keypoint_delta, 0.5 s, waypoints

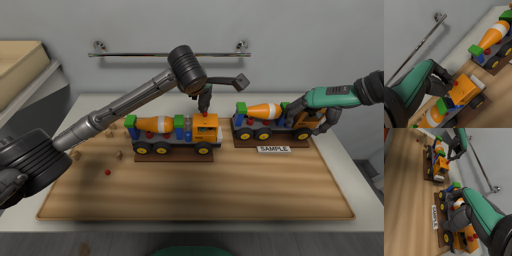R 303 355 304, 1 100 1, -84 0 54, 50, tips 15 14 124, 23 79 125, 6 80 126, -10 40 66, -21 39 60. L 34 364 385, 1 100 2, -25 2 -97, 0, tips 14 -40 123, 23 -48 124, 6 -50 124, -10 -41 60, -22 -41 54. Base. Head 0 43. Camera 1293, 0 77 64, 100 0 0

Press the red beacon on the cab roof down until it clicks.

R500500502497501501504501496t500500500i500500500m500500500r500500500l500500500 L483478493496500496498501496t500501500i501495501m500498500r500500501l500501501 B500500500 E500500
